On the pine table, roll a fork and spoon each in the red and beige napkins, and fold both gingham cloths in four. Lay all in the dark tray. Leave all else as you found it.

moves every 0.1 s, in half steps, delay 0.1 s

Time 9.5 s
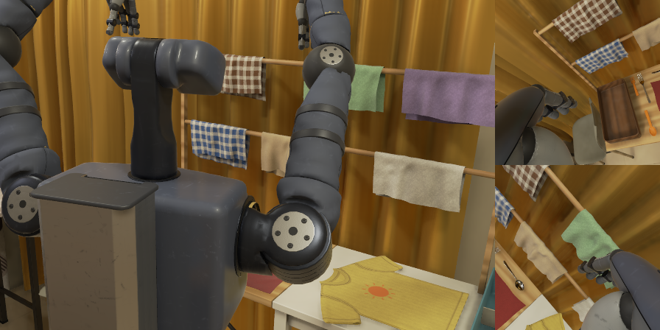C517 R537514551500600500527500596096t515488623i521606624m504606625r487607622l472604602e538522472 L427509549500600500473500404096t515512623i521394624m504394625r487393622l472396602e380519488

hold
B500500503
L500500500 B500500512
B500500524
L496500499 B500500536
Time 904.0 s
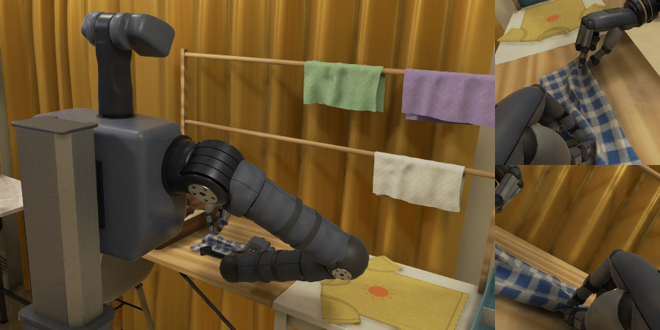C517 R514668569517575564543436564000t514538624i517551626m507545563r490543556l478542551e556619479 L481660600485593465408500540000t515461623i516446624m507455563r490457556l478458551e402577609

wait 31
L501500502502500499500
L503502503504500499500
L504506507506502498500
L505508511508502498500
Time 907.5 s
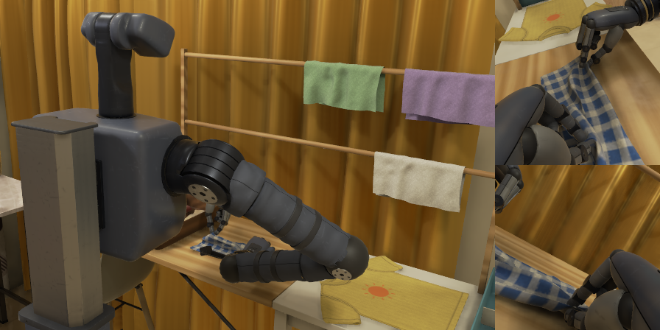C517 R514668569517575564543436564000t514538624i517551626m507545563r490543556l478542551e556619479 L481660601485593467408500540000t515461623i516446624m507455563r490457556l478458551e402577609

L508508512509502495500
L508508514511502495500
L508510514511500495500
L508510512511500495500
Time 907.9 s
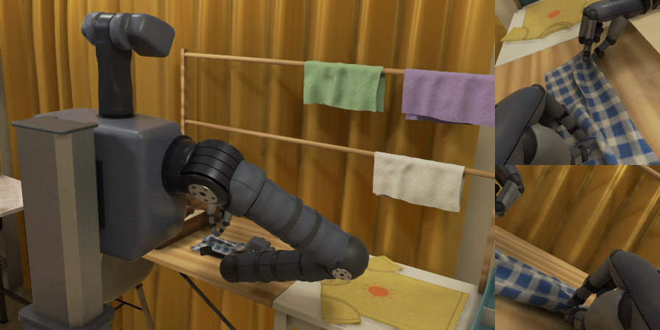C517 R514668569517575564543436564000t514538624i517551626m507545563r490543556l478542551e556619479 L483662603488596473409500542000t515461623i516446624m507455563r490457556l478458551e403578609

L507512510513502494500
L507512508513502494500
L507512508512502492500
L507512508514502492500
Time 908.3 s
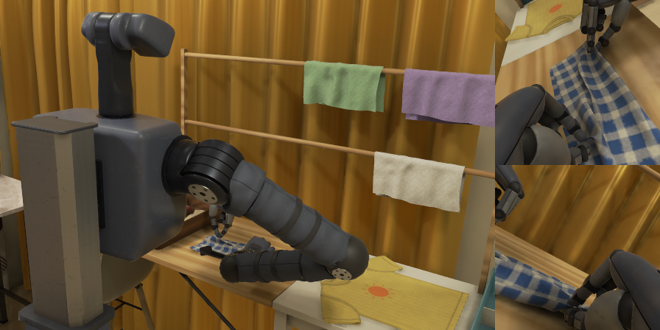C517 R514668569517575564543436564000t514538624i517551626m507545563r490543556l478542551e556619479 L485665606492598482409500542000t515461623i516446624m507455563r490457556l478458551e403578609

L505512509514500492500
L505512509512500492500
L504510505509500495500
L503506503505500496500
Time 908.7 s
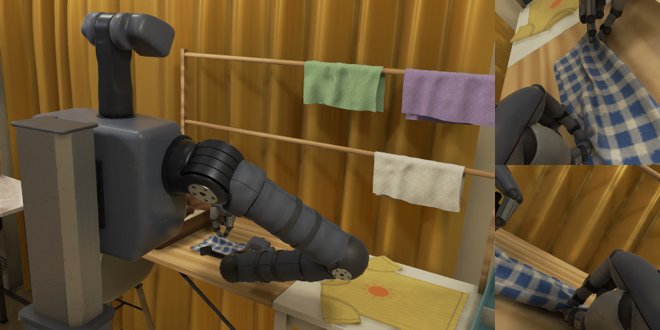C517 R514668569517575564543436564000t514538624i517551626m507545563r490543556l478542551e556619479 L486668609498600492410501543000t515461623i516446624m507455563r490457556l478458551e402579609

L501502502
hold
hold
hold
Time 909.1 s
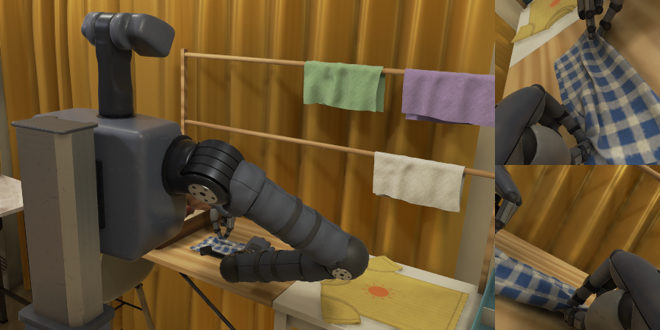C517 R514668569517575564543436564000t514538624i517551626m507545563r490543556l478542551e556619479 L487669609499600494410502543000t515461623i516446624m507455563r490457556l478458551e402579609

Rt502512496i502489496
R501498502t502504498i500499498m500499505r500499502l500499501
R501496504t502494500i499511500m500500506r500498507l501498505 L500500500
R503494503t501491500i498514500m500498508r500498506l501498508
R503494503t501489501i498514500m500498505
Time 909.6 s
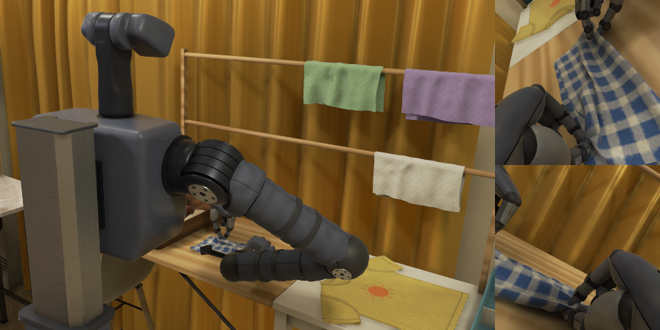C517 R514668570517575564543436564000t515536624i516556625m507544568r490541560l479540554e557618479 L487669609499600494410502543000t515461623i516446624m507455563r490457556l478458551e402579609

R504496505t500494500i499507500m500499504r500500502
R503496503t500498500i500502500r500500502l500500502
Rt500499500i500501500m500501502r500500502
R499498496r500500502 L500500500502500499500
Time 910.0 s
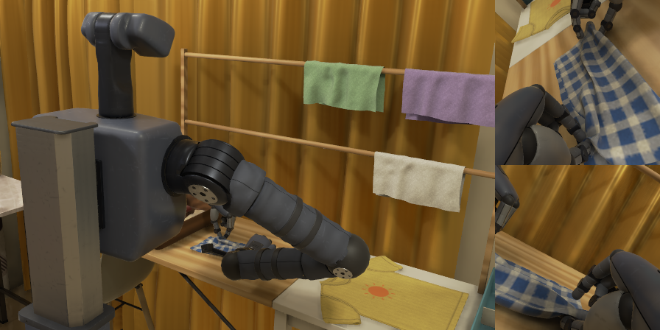C517 R515667570517575564543436564012t515528624i515566625m507543573r490541564l479539559e557618479 L487669609499600494410502543000t515461623i516446624m507455563r490457556l478458551e402579609

R496498493r500500502 L501500502
R492500486 L501500504504500499500
R488500481e499502498 L503500503506500498500
R488500483 L502500501505500496500
